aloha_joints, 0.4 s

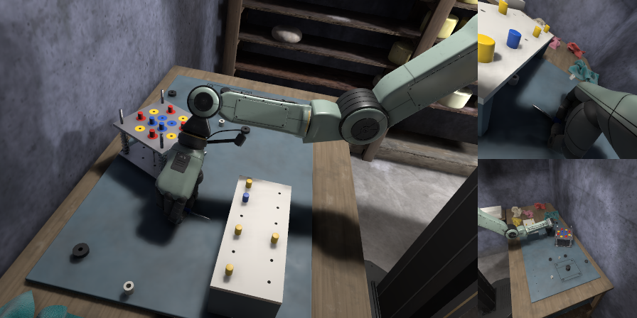R joints -7 35 59 35 -82 -72, 687 199 890, 0 0 -100, 21 98 0, 3, tips 22 40 129, 24 71 131, 8 52 89, -13 48 80. Torso joints 732. Base. Camera 547 664 1493, 5 -75 -66, -98 -17 12
[-0.124, 0.608, 1.028, 0.612, -1.431, -1.262, 0.02, 0.022, 0.040, 0.129, 0.024, 0.071, 0.131, 0.008, 0.052, 0.089, -0.013, 0.048, 0.080, 0.732, 0.000, 0.000, 0.000]

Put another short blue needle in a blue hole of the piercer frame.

[-0.124, 0.609, 1.026, 0.612, -1.430, -1.263, 0.00, 0.022, 0.041, 0.128, 0.025, 0.067, 0.130, 0.008, 0.052, 0.089, -0.014, 0.048, 0.079, 0.732, 0.000, 0.000, 0.000]
